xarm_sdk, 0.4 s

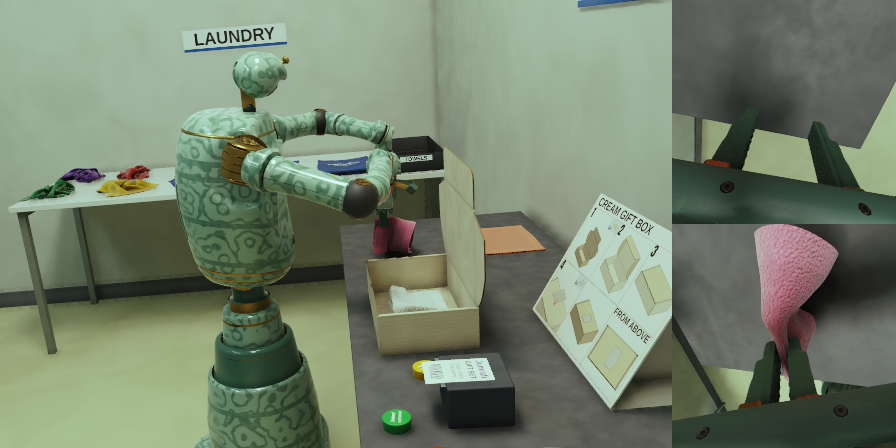R 421 5 105, 0 44 -90, -2 -90 -44, 9. L 455 280 113, -1 -1 -100, -100 1 1, 50. Base. Camera 269 -1857 638, 1 96 -27, 100 -3 -8
right.set_servo_cartesian([420.7, 5.3, 104.8, -153.8, 0.5, -1.0])
right.set_gripper_position(71)
left.set_servo_cartesian([455.1, 280.2, 112.9, 179.7, -0.4, -90.5])
left.set_gripper_position(389)
base.move(0.0, 0.0, 0.0)

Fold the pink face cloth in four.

right.set_servo_cartesian([419.9, -25.4, 91.7, -149.3, 0.5, -0.8])
right.set_gripper_position(38)
left.set_servo_cartesian([455.1, 280.1, 112.9, 179.7, -0.3, -90.5])
base.move(0.0, -0.1, 0.0)
